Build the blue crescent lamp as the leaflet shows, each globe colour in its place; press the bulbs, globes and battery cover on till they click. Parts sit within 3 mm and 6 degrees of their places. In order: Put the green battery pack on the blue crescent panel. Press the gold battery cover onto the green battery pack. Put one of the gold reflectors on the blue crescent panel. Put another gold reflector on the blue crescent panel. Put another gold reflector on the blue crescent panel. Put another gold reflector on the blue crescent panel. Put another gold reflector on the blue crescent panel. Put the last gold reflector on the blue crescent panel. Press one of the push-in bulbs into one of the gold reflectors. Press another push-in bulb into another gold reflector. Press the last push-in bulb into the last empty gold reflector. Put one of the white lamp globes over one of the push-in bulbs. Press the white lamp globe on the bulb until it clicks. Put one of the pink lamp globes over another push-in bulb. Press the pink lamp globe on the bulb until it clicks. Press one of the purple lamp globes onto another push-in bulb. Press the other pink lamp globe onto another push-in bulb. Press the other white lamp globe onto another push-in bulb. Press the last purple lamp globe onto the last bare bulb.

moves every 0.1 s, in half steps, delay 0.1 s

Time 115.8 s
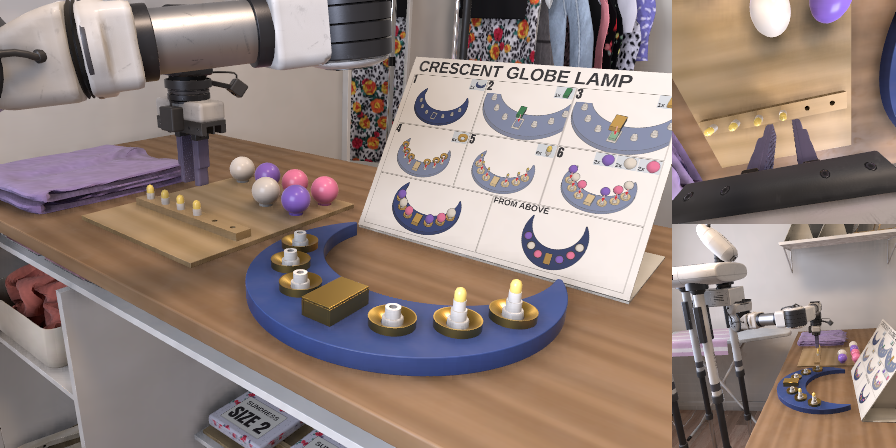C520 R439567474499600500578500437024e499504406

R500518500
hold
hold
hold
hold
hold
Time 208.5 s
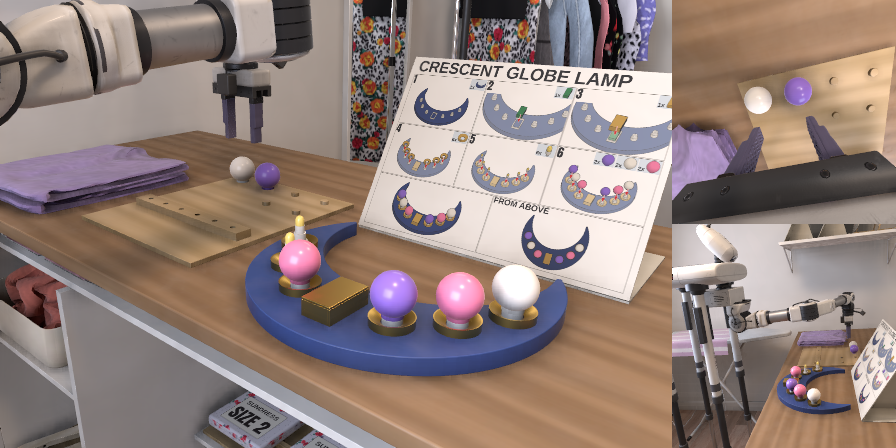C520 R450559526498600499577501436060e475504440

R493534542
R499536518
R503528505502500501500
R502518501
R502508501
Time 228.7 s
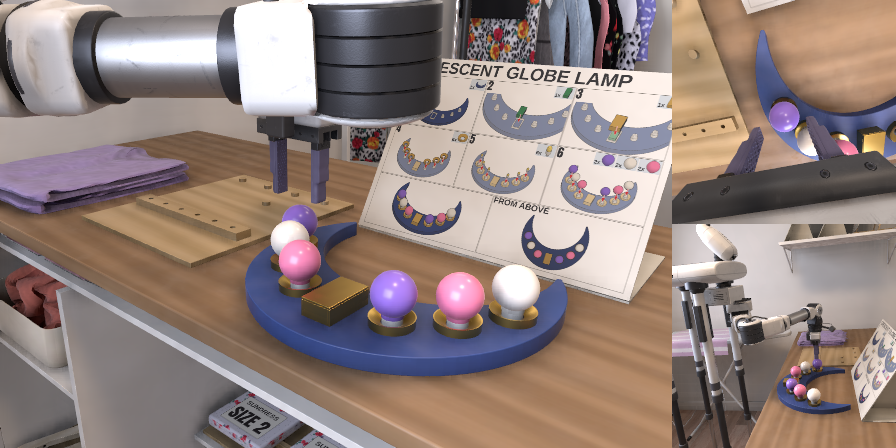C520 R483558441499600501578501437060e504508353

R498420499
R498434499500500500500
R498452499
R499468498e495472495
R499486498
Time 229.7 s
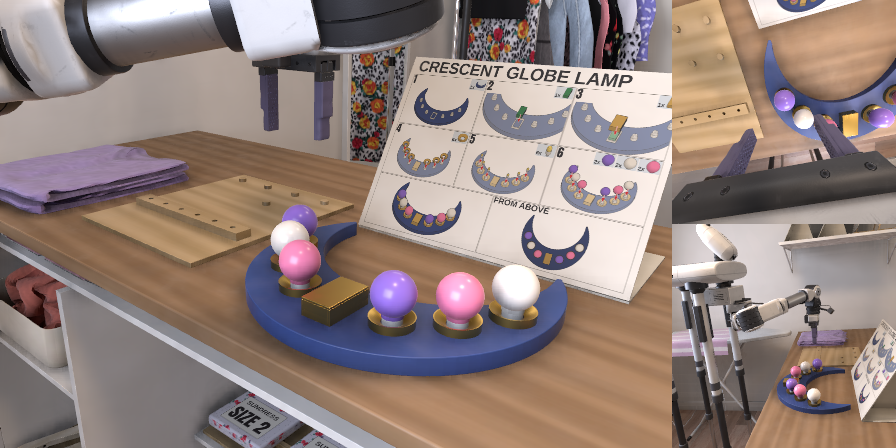C520 R482539440499600501578501437080e502495353

hold
hold
hold
hold
hold
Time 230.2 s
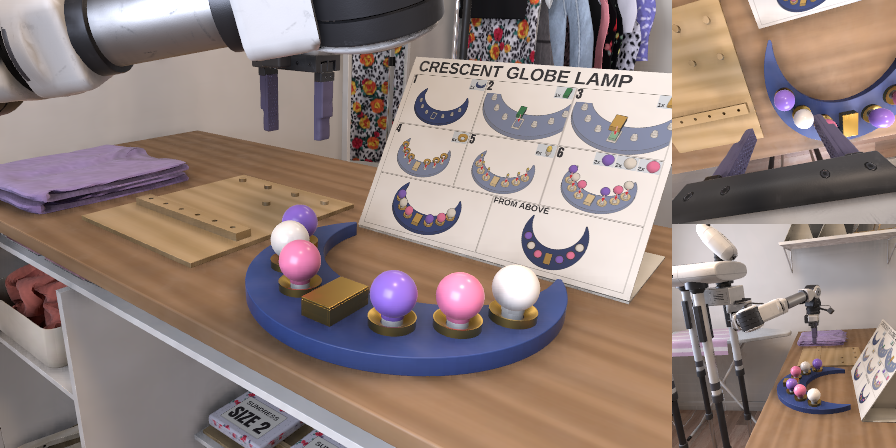C520 R482539440499600501578501437080e502495353

done
